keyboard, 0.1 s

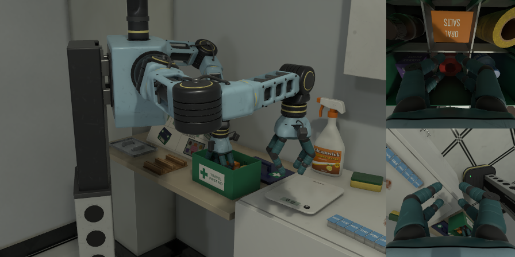R 239 417 986, 0 100 0, -100 0 -6, 29, tips 19 -23 131, 19 23 131, -19 23 131, -19 -23 131. L 92 610 1394, 0 100 -1, 64 -1 -77, 17, tips 19 16 130, 19 -17 130, -19 -18 130, -19 18 130. Base. Camera 669, 0 31 95, 100 0 0

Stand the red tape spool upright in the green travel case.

L> x3 thumb 0 7 2 index 0 -12 4 middle -1 -12 4 ring -1 12 4
